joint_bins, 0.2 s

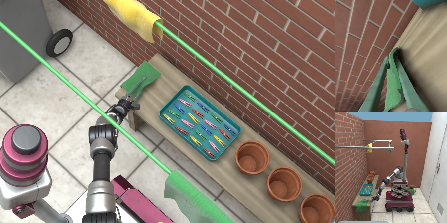R joints -46 103 -7 51 -136 58 35, 704 430 482, 98 16 -14, 0 -67 -74, 2. Torso joints 18. Camera 24 -278 2602, 28 23 -93, 67 -75 2

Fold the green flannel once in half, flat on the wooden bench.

124 122 128 151 124 142 142 1 128
